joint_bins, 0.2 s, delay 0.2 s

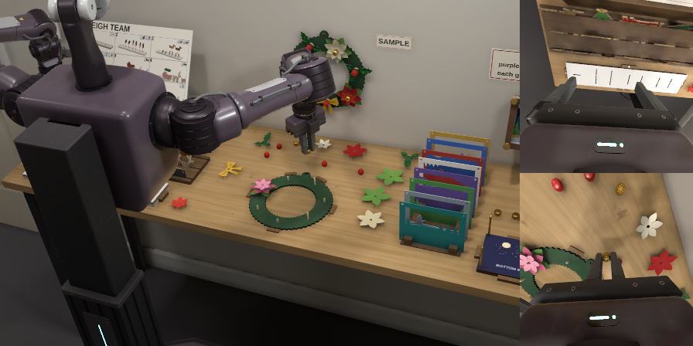R joints 90 38 -112 73 -69 6 67, 562 -267 59, 1 0 -100, 86 -52 0, 15. L joints -4 115 -3 117 -71 18 120, 372 424 209, 0 0 -100, 0 -100 0, 110. Torso joints 770. Base. Camera -967 -913 1242, 70 38 -60, 39 -91 -11

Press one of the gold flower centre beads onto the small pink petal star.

127 139 130 165 127 114 152 1 127 128 128 128 128 128 128 255 129 128 128 128
